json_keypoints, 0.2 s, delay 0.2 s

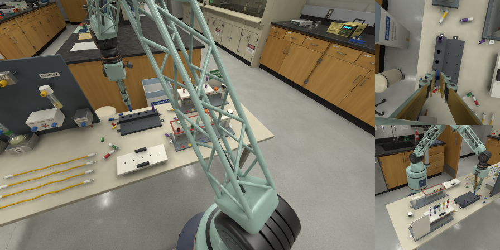R 858 135 169, 1 0 -100, -99 17 -1, 14. Base. Camera 51 170 682, 61 -35 -71, -50 -87 0
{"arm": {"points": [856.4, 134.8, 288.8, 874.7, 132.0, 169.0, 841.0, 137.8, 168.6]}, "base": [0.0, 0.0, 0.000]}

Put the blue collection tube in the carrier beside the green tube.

{"arm": {"points": [786.7, 66.1, 346.8, 798.9, 64.1, 226.8, 774.4, 68.4, 226.8]}, "base": [0.1, 0.1, 0.000]}
